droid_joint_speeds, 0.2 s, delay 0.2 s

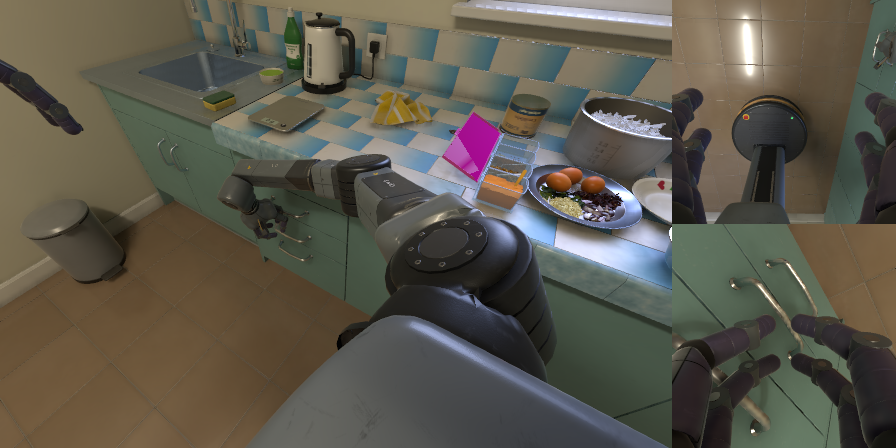R joints 56 49 -70 50 -131 73 132, 672 -568 -13, -1 -45 -89, 54 75 -38, 14, tips 22 -16 176, 22 16 176, -22 16 176, -22 -13 175. L joints 131 4 -116 55 -45 98 -45, 609 -98 568, 0 0 -100, 0 -100 0, 151, tips 22 88 176, 22 -88 176, -22 -88 176, -22 88 176. Torso joints 440. Camera 94 -68 748, 38 -59 -71, -84 -54 0

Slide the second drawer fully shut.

[0.00, -0.01, -0.03, 0.23, -0.05, 0.14, 0.21, 0.83, 0.000, -0.040, 0.000, 0.000, 0.038, -0.001, 0.000, 0.041, -0.001, 0.000, -0.048, -0.003, 0.00, 0.02, 0.00, 0.02, 0.00, -0.01, 0.00, 0.00, 0.000, 0.000, 0.000, 0.000, 0.000, 0.000, 0.000, 0.000, 0.000, 0.000, 0.000, 0.000, 0.000]
